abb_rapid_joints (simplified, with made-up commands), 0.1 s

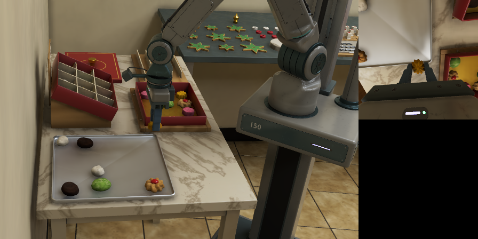R joints 21 32 -28 120 27 34 -18, 369 -303 61, 0 0 -100, -78 -63 -1, 32. Torso joints 566. Base. Camera 1488 283 755, -80 -37 -47, -46 88 10
MoveAbsJ [21.4,32.3,-28.1,119.6,27.1,34.3,-17.5], v10, fine, tool0;
g_MoveTo 31.5;
Set_torso [565.8];
Set_base [0.0,0.0,0.0];

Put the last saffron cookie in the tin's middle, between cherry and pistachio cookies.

MoveAbsJ [27.1,29.9,-28.0,124.2,26.6,31.9,-23.7], v300, fine, tool0;
g_MoveTo 29.8;
